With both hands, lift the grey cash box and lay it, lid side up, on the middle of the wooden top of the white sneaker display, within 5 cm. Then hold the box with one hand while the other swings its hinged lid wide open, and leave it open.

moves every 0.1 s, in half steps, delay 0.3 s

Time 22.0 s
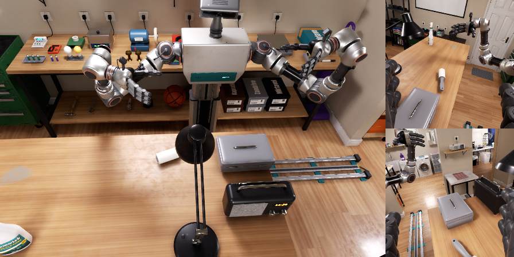C548 R467653445597518481480505402126t500425645i523574647m500574647r477574647e400715501 L607634469407522470468492594126t500576645i523426647m500426647r477426647e674702504

hold
R500494500 L500494500
R500480500e500480500 L500480500e500480500
R500466500e500464500 L500466500e500464500
R500458500e500458500 L500458503e500458500
R499460502e500460500 L500458503e500460500
R500468500e500466503 L500468500e500466503
R501484498 L498486499
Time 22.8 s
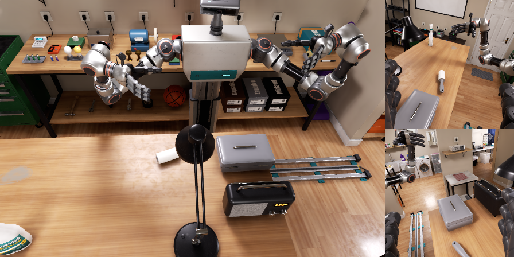C548 R467647445597518481480505402126t500425645i523574647m500574647r477574647e400710501 L607628469407522470468492594126t500576645i523426647m500426647r477426647e674697503

hold
R500500500 L501500498
hold
hold
hold
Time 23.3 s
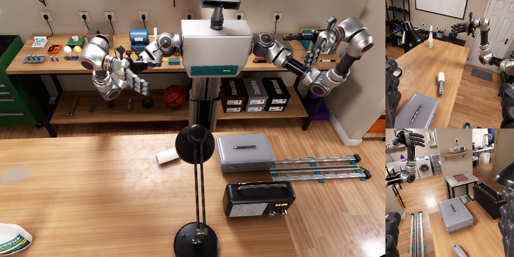C548 R467642445597518481480505402126t500425645i523574647m500574647r477574647e400704501 L607623469407522470468492594126t500576645i523426647m500426647r477426647e674691504

R500500500 B500493500
B500479499
B500464499
B500452499
B500445498
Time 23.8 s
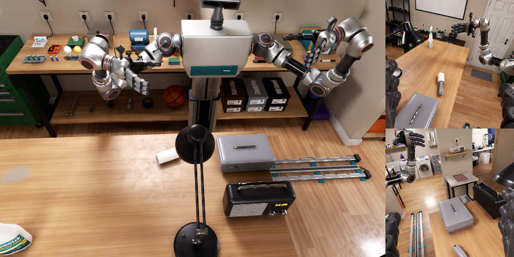C548 R467641445597518481480505402126t500425645i523574647m500574647r477574647e399704501 L607623469407521470468492594126t500576645i523426647m500426647r477426647e673691504

B500444498
B500448498
B500458499
B500471500
B500486500
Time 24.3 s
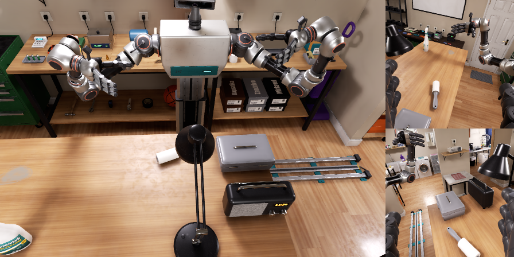C548 R435642443597517481479505402126t500425645i523574647m500574647r477574647e374704500 L575622466407522471468492595126t500576645i523426647m500426647r477426647e647691501

hold
hold
hold
hold
hold
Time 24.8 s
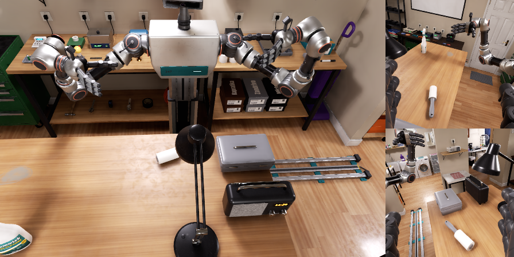C548 R425642442597517480479505402126t500425645i523574647m500574647r477574647e360704499 L565623466407522471469492595126t500576645i523426647m500426647r477426647e633691500

R520518500500504503500 L496518495501496498500 B500500500
R556536498502506504500 L505542489501492496500
R583546498503508507500 L519558487502490494500
R593550498501510508500 L523566485503490492500
R593554498501510508500 L519568484503490492500
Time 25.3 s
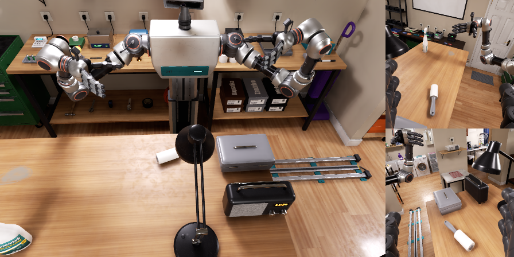C548 R430645442596519479477505403126t500425645i523574647m500574647r477574647e360704499 L566626465408523469467492594126t500576645i523426647m500426647r477426647e634692501

R586556493504510508500e519520487 L512570484503488492500
R578550477504510508500e531518471 L512570484504488491500
R578546460503512507500 L516570485504488491500
R584546455501512508500 L522572484504488491500
R589546458501510508500 L523572485503488492500
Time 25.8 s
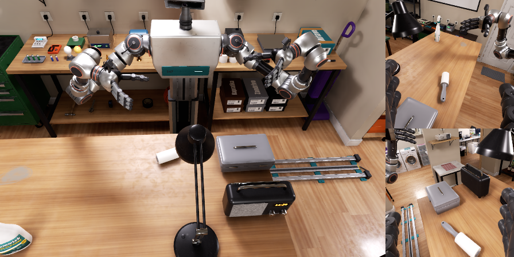C548 R454659441592527471469506405126t500425645i523574647m500574647r477574647e364710498 L571644461413529460456492590126t500576645i523426647m500426647r477426647e637703511

R590548464503510507500 L526568482503488492500
R588550470503512507500 L527566480504488491500
R588550477501512508500 L525564479504488491500
R588552484503510510500 L525564479503488492500
R590552491503510507500 L530566479503488492500
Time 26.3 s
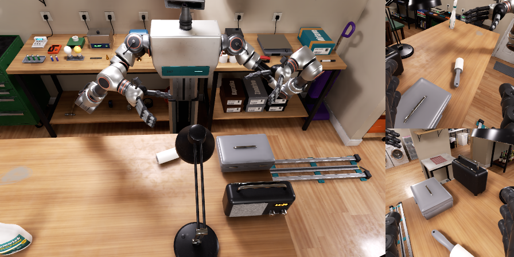C548 R478672430587534464460506409126t500425645i523574647m500574647r477574647e377714487 L578664456420537452446493584126t500576645i523426647m500426647r477426647e638713522

R591554497503510507500 L530568482503488492500e492530531
R591556504501510508500 L529566484501488491500
R589556513501512508500 L525566486503488492500
R585556522503512507500 L524568490504488491500
R583558528504510508500 L522570494504488491500
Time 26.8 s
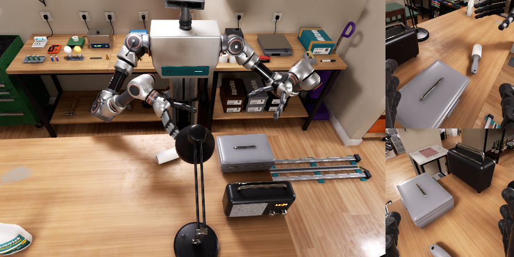C548 R502686427581541458452504413126t500425645i523574647m500574647r477574647e397721478 L585682450429544445437494577126t500576645i523426647m500426647r477426647e637721532

R580560536503510510500 L520568497503488492500
R577558541501512508500 L517566500503488492500
R567556544503512510500 L515560503503488492500
R557552544503510510500 L514554505502490494500e484524533
R550544534503508507500 L509546504502492494500e483522527
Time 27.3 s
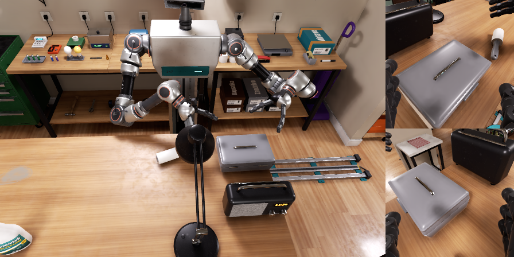C548 R525702435572549451443502418126t500425645i523574647m500574647r477574647e419730478 L592701448439550439428497570126t500576645i523426647m500426647r477426647e635728542

R542534520502506504500 L505538504502494494500
R526520509500504503500 L504522501501496496500
hold
R500502500
hold
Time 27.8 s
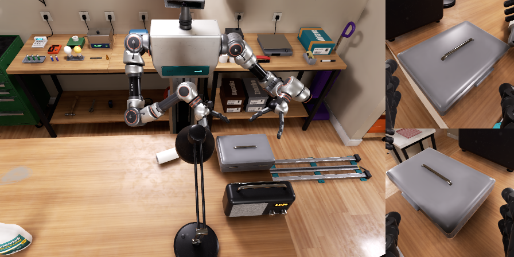C548 R539714443565554447437500423126t500425645i523574647m500574647r477574647e435736483 L595714449446554436423500564126t500576645i523426647m500426647r477426647e631734551

hold
hold
R502524497503500502500t500505500i500495500m500495500r500495500 L501524498504500498500t500495500i500505500m500505500r500505500
R505550494507500507500 L502550494508500496500
R507564493509500509500i500496500m500496500r500496500e494510508 L503566492508500496500t500495500i500505500m500505500r500505500
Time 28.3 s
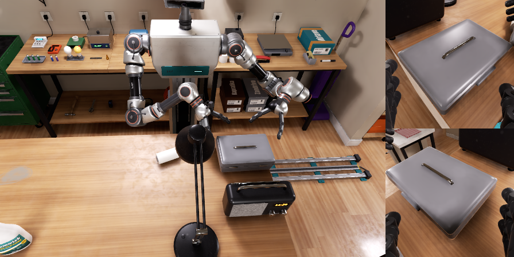C548 R539715443565554446436500423126t500425645i523574647m500574647r477574647e436737483 L595714449447555435423500564126t500576645i523426647m500426647r477426647e631734551

R509568491507500507500t500503500i500496500m500496500r500496500e495510511 L503572492507500493500t500496500i500504500m500504500r500504500
R510564490507500507500t500503500i500496500m500496500r500496500e499512512 L498566489507500493500t500497500i500505500m500505500r500505500
R513554489505500506500t500503500i500496500m500496500r500496500e505508506 L495556486506500495500t500497500i500504500m500504500r500504500
R517540487504500505500t500503500i500496500m500496500r500496500e510502503 L489542485505500496500t500497500i500504500m500504500r500504500
R518528486t500503500i500496500m500496500r500496500e513500502 L487528483t500497500i500504500m500504500r500504500
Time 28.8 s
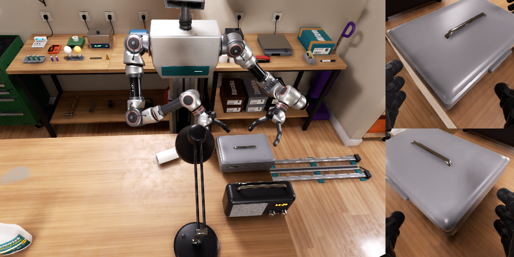C548 R541730442561561450436500423119t500430645i523567647m500567647r477567647e435739485 L596729447449561439423500564118t500569645i523433647m500433647r477433647e629736554

R513516492502500501500t500503499i500496499m500496499r500496499e510498500 L491514489501498498500t500497500i500499500m500504500r500504500
R506506499t500503500i500501500m500496500r500496500 L492506497t500497500m500504500r500504500
R504500501t500503500i500499501m500496500r500496500 L493500500t500497500m500504500r500504500
Rt500504500m500495500r500495500 Lt500497500m500504500r500504500
R504500498 L497500498t500497500i500502501m500504500r500504500
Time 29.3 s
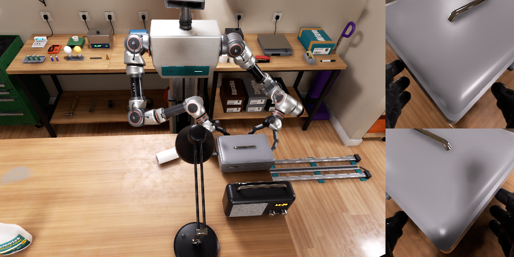C548 R544738439559564451436500423107t500435645i523565646m500560647r477560647e437740486 L593738444451564441423500563107t500565645i523434646m500440647r477440647e627738552

R504500498t500504500i500497501m500496500r500496500 L495500496t500497499m500504500r500504500
R506500499i500497501m500495500r500495500 L494500498m500504500r500504500
Rt500503500i500497501m500495500r500495500 L494500498t500498500i500503501m500504500r500504500
R506500499i500497501m500500499r500495500 Lt500497500m500499500r500504500
Rt500503500m500501500r500495500 L494500498r500504500
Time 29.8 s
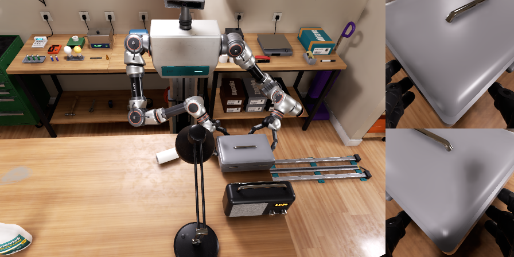C548 R545738439559564451436500424097t500440645i523568646m500554647r477554647e438740486 L592738444452564440422499563097t500560645i523431646m500445647r477446647e627738552

R506500499r500495500 Lt500497500r500505500
R507500497t500503500r500495500 L492500497r500505500
R508500499r500495500 L490500497t500498500r500505500
R511500498t500503500i500495502r500495500 L488500496t500498500i500505502m500501500r500505500
R514500501m500499500r500495500 L485500497t500498500m500501500r500505500
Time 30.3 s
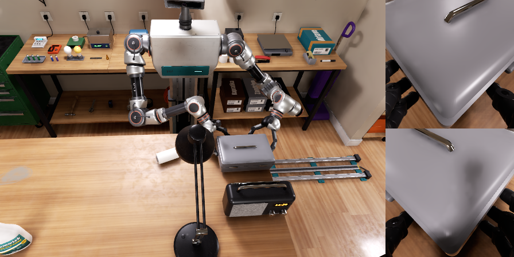C548 R546738439558564451435501424095t500443645i523570645m500556646r477547647e439740487 L592738444452564440422499562096t500557645i523429645m500443647r477452647e627738552

R517500500r500495500 L484498498t500498500i500506503r500505500
R519498501i500493503m500497501r500499500 L481498499i500507503m500503501r500501500
R519498501t500501500r500499500 L480498498i500510504m500506502r500503500
R516494502t500503500i500488504m500492502r500496500 L482494497t500498501i500513505m500509502r500506500
R515488503t500515500i500480506m500484502r500487500 L486488499i500514505m500510502
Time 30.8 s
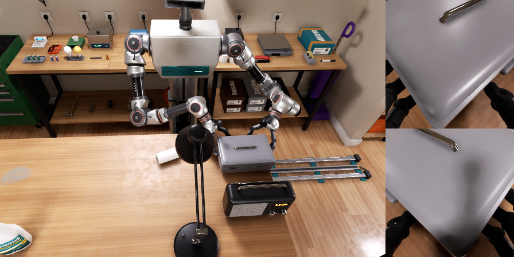C548 R547738439557565450434500425097t500446645i523575643m500560645r477544647e441740487 L590738443453564440421499561099t500555645i523423643m500438645r477453647e627739552

R512478504t500527498i500473507m500477502r500481499 L487480501498508499500
R513468507t500528497i500472507m500475502r500479498 L486470502
R511460508i500472507 L485462504e506492477
R513452507t500520498i500475506m500479502r500483498e512476477 L485454504e506490475
R514448505t500514499i500478506m500482502r500486499e515472476 L485450504
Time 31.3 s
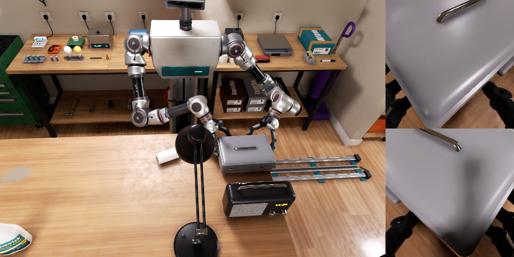C548 R548736438557565450434501425092t500452645i523577643m500562645r477546646e442740486 L590736443453565440421499561100t500553646i523421643m500435645r477450646e627738551

R514444505t500509500i500480506m500484502r500488500e518472476 L486446502
R513444507t500504500i500483505m500487502r500491500e519472477 L485446504
R513446507t500499500i500486505m500490502r500493500 L485450504
R513460507t500496500i500487504m500491501r500495500 L485464504
R513476507 L485478504
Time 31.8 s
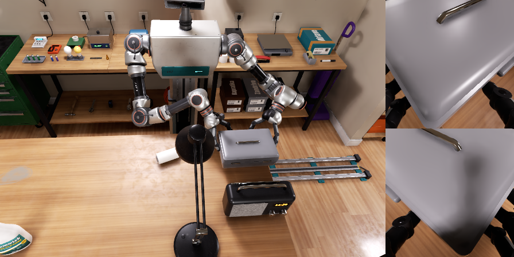C548 R548725439558565451434501425092t500453646i523577643m500562645r477546646e445735482 L590725443453565440420498561100t500553646i523420642m500435645r477450646e630734545

hold
Rm500491502
hold
R513492507i500487505 L485494504
hold
hold
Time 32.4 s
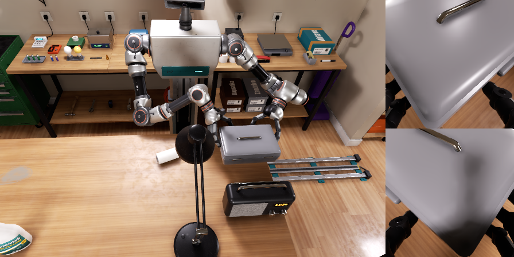C548 R548719438557565450434501425097t500449646i523578643m500563645r477547646e447732479 L590719443453565440420498561100t500553646i523420642m500435645r477450646e633731542

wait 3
R490494497 L463494493
R465494487 L440494481
R443492476 L419494471e475510445
R432494471 L406494466e465512435
R422494468 L397494465496510499500e458512428
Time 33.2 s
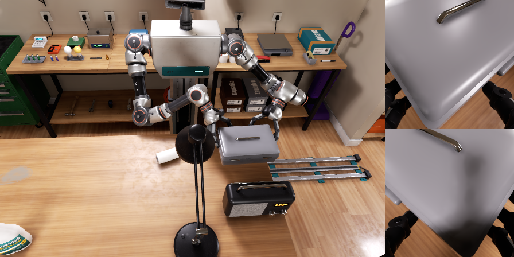C548 R545719437557565450433501425098t500448646i523579643m500564645r477548646e446732479 L587719441453565440420498561100t500553646i523420642m500435645r477450646e632731541

R417492467496494499500 L393494464e452510423
R416492466 L391494463e446508421
R417494465497492500500 L389494462e440506422
R414496465 L389496462e435506426
R413496467 L388496464496510499500e432504431
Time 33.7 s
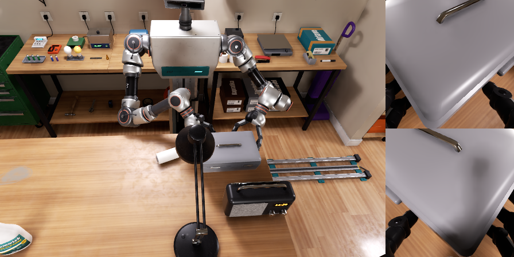C548 R522719427557565449433501426098t500448646i523578643m500564645r477548646e428733479 L564719431453565441421498561100t500553646i523420642m500435645r477450646e624734524

R413496467 L388496464e429502434
R413496469 L387496468e427498440
R414496472 L386498470e427498444
R414498472 L388500471e424496448
R414502472497494500500 L388500471e424494452
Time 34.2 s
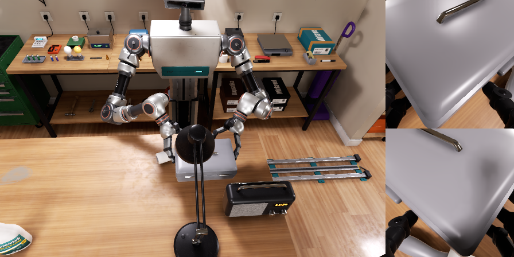C548 R496720416557565450433502426098t500448646i523578643m500564645r477548646e406731482 L538720419452565441421498562100t500553646i523421642m500435645r477450646e607735506

R413502474 L387500472e422490458
R413502474 L386502474e421488463
R412502476 L386502474e420488464
R413504477 L387502475e420486467
R414504475 L386502477e421482470
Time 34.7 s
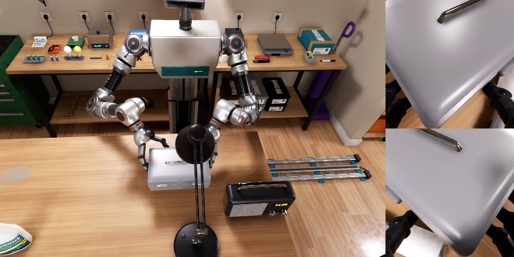C548 R472721408557565450432502426098t500448646i523578643m500564645r477548646e386727489 L514722411452565441421498562100t500553646i523421643m500435645r477451646e588734493

R414504475 L386502477496508499500e419476471
R414504475 L387502475e419474476
R416506476 L389502476e431464472
R418508477 L389506479e443452469
R426510479 L398508481e452448468
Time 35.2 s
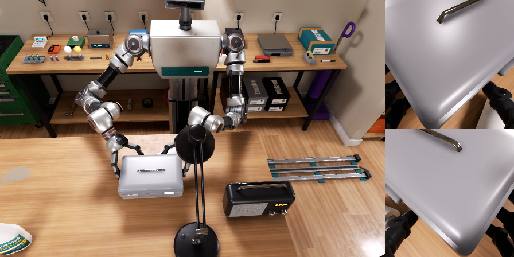C548 R442725398557565450432502426098t500448646i523578643m500564645r477548646e372720497 L484725401452566441422499562100t500553646i523421643m500435645r477451646e567730485

R437512481 L408510483e459446471
R452516485 L423514487e467448474
R465522487 L437516491e474454478
R482528494 L452522498e483468485
R496528499 L467524501e489480492
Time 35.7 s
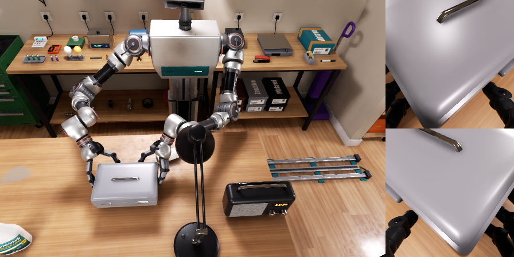C548 R418729391557565450432502426098t500448646i523578643m500564645r477548646e365715501 L460730394452565441422499562100t500553646i523421643m500435645r477451646e553719478

R504524501 L476518502e491492499
R509516501 L481510506
L483502507497508500500
R515500503
R513500502497494500500
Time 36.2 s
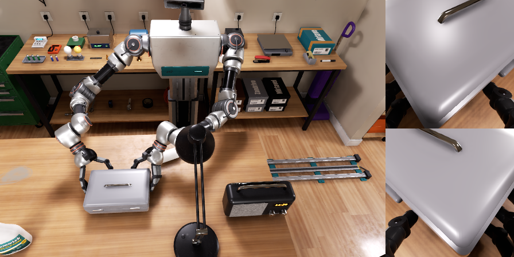C548 R411738389557565450432502426098t500448646i523578643m500564645r477548646e365716502 L453738392452565441422499562099t500553646i523421643m500436645r477451646e549712475

hold
hold
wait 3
R508498503r500494500 L492498504
R500498503t500497500i500486504m500492502r500499501 L498498503
R493498503t500492500i500486504m500497502r500509501 L502498501
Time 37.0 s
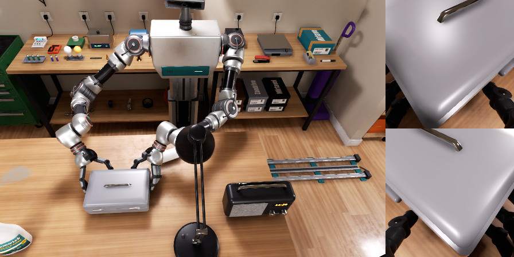C548 R411738389556565449432501426097t500448646i523578643m500563645r477547646e365717503 L453738392453565440422500562099t500553646i523421643m500435645r477451646e549712475

R488498506t500489499i500487503m500500501r500513500 L503498500
R491498513498506499500t500490499i500486502r500514499 L501498498t500499500r500503500
R497498518497518498500i500486502 Li500508503m500504501r500501500
R499498522495526496500t500497500i500488502r500504500 L496498499r500501500
R501498523494528495500i500491502
